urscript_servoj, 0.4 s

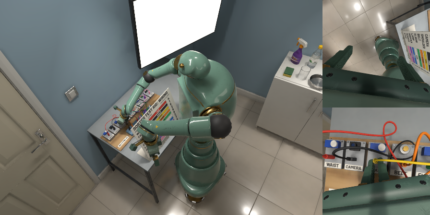R joints 54 35 -80 73 51 -75 108, 557 -305 64, 40 -27 -87, -56 -83 0, 10. L joints -9 145 20 113 164 -84 55, 377 288 500, 0 0 -100, 0 -100 0, 110. Torso joints 415. Base. Camera 394 840 1487, -10 -63 -77, -96 27 -10
servoj([0.9417, 0.6104, -1.3918, 1.2659, 0.8953, -1.3033, 1.8923]) # right
rq_move(231) # right
servoj([-0.1594, 2.5246, 0.3451, 1.9784, 2.8648, -1.4616, 0.9589]) # left
rq_move(0) # left
set_torso([0.415])
set_base([0.000, 0.000, 0.0000])

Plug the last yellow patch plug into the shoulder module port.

servoj([0.9295, 0.5885, -1.3964, 1.2159, 0.8706, -1.2621, 1.8773]) # right
rq_move(255) # right
servoj([-0.1661, 2.5286, 0.3482, 1.9718, 2.8672, -1.4625, 0.9578]) # left
set_base([0.000, 0.000, -0.0001])
